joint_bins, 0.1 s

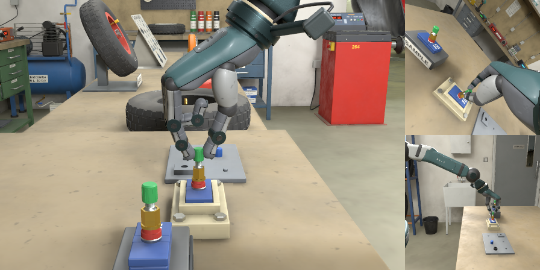R joints 16 15 99 27 -4, 621 -146 85, 1 -4 -100, 97 -22 1, 0, tips 14 35 124, 16 57 125, 7 43 69. Torso joints 486. Camera 787 335 240, -32 -91 -26, -94 34 -1

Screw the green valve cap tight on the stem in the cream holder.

130 123 139 114 167 0 128 128 128 128 128 128 128 128 127 128
